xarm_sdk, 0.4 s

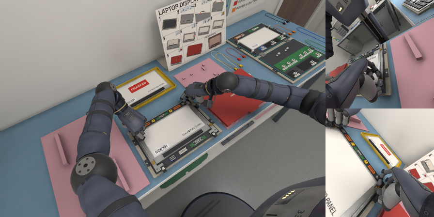R 546 -164 2, 6 2 -100, 93 37 7, 0, tips 17 35 107, 24 55 108, 7 45 62, -10 43 56, -22 42 51. L 551 117 0, -6 -2 -100, 95 31 -6, 0, tips 18 -35 106, 19 -57 108, 7 -45 63, -10 -43 56, -22 -42 51. Base. Camera 216 185 634, 50 -30 -82, -57 -82 -5
right.set_servo_cartesian([546.0, -163.6, 1.5, 176.2, 0.0, 111.8])
right.set_gripper_position(3)
right.move_thumb(17.1, 34.8, 106.6)
right.move_index(23.6, 55.3, 108.1)
right.move_middle(6.6, 45.0, 62.3)
right.move_ring(-9.8, 43.0, 55.8)
right.move_little(-21.9, 41.6, 50.8)
left.set_servo_cartesian([550.7, 116.6, 0.0, -176.5, 0.2, 108.1])
left.set_gripper_position(3)
left.move_thumb(17.8, -35.3, 106.3)
left.move_index(18.6, -56.6, 107.9)
left.move_middle(6.7, -44.6, 63.1)
left.move_ring(-10.1, -43.0, 55.8)
left.move_little(-21.7, -41.6, 51.2)
base.move(0.0, 0.0, 0.0)

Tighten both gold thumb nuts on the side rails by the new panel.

right.set_servo_cartesian([544.7, -160.8, 0.7, 176.5, 0.1, 131.1])
right.set_gripper_position(38)
right.move_thumb(16.8, 31.6, 106.8)
right.move_index(24.0, 58.4, 108.3)
right.move_middle(6.6, 44.3, 62.8)
right.move_ring(-9.9, 43.2, 55.7)
right.move_little(-21.1, 40.8, 51.5)
left.set_servo_cartesian([552.6, 117.8, 1.1, -176.5, 0.2, 127.0])
left.set_gripper_position(38)
left.move_thumb(17.8, -32.2, 106.2)
left.move_index(18.5, -59.9, 108.1)
left.move_middle(6.7, -44.7, 63.1)
left.move_ring(-10.2, -43.4, 55.5)
left.move_little(-21.1, -40.7, 51.8)
